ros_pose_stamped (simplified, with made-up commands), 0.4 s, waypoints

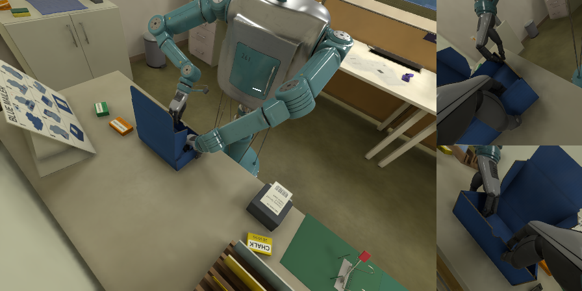R 402 -184 58, 10 1 -99, 99 10 10, 0, tips 16 42 124, 21 54 125, 2 51 124. L 478 -26 25, 0 -1 -100, 13 99 0, 41, tips 16 -24 124, 21 -81 125, 4 -80 125. Base. Camera 902 276 728, -58 -27 -77, -56 81 15
right_pose: {position: {x: 0.4021, y: -0.1836, z: 0.0584}, orientation: {x: 0.671, y: 0.739, z: 0.038, w: 0.033}}
right_gripper: {position: 0.0000}
right_thumb: {thumb_x: 0.0165, thumb_y: 0.0416, thumb_z: 0.1235}
right_index: {index_x: 0.0207, index_y: 0.0536, index_z: 0.1246}
right_middle: {middle_x: 0.0016, middle_y: 0.0506, middle_z: 0.1237}
left_pose: {position: {x: 0.4780, y: -0.0264, z: 0.0245}, orientation: {x: 0.065, y: 0.998, z: -0.003, w: 0.000}}
left_gripper: {position: 0.0410}
left_thumb: {thumb_x: 0.0156, thumb_y: -0.0245, thumb_z: 0.1243}
left_index: {index_x: 0.0209, index_y: -0.0807, index_z: 0.1252}
left_middle: {middle_x: 0.0043, middle_y: -0.0803, middle_z: 0.1254}
base: {forward: 0.0000, left: 0.0000, turn_left: 0.000}

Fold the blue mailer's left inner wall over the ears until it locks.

right_pose: {position: {x: 0.4018, y: -0.1844, z: 0.0503}, orientation: {x: 0.672, y: 0.739, z: 0.033, w: 0.029}}
right_thumb: {thumb_x: 0.0205, thumb_y: 0.0775, thumb_z: 0.1018}
right_index: {index_x: 0.0197, index_y: 0.0300, index_z: 0.1113}
right_middle: {middle_x: 0.0045, middle_y: 0.0405, middle_z: 0.1184}
left_pose: {position: {x: 0.4790, y: -0.0215, z: 0.0210}, orientation: {x: 0.077, y: 0.997, z: -0.002, w: 0.000}}
left_gripper: {position: 0.0320}
left_thumb: {thumb_x: 0.0156, thumb_y: -0.0291, thumb_z: 0.1235}
left_index: {index_x: 0.0208, index_y: -0.0745, index_z: 0.1252}
left_middle: {middle_x: 0.0044, middle_y: -0.0764, middle_z: 0.1248}
base: {forward: 0.0001, left: 0.0000, turn_left: 0.000}
